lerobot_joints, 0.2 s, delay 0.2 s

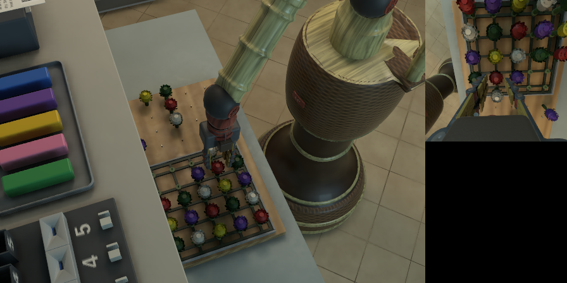R joints -12 18 34 90 0 39 -68, 585 118 116, 0 0 -100, 98 -18 0, 42. Torso joints 260. Camera 941 637 1272, -28 -43 -86, -86 51 2
{"j1.pos": -11.9, "j2.pos": 17.6, "j3.pos": 33.8, "j4.pos": 89.5, "j5.pos": 0.0, "j6.pos": 38.9, "j7.pos": -67.6, "grip.pos": 32, "t1.pos": 259.8}

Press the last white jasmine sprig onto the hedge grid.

{"j1.pos": -4.0, "j2.pos": 15.8, "j3.pos": 32.9, "j4.pos": 90.1, "j5.pos": 0.1, "j6.pos": 41.1, "j7.pos": -75.6, "grip.pos": 32, "t1.pos": 259.8}
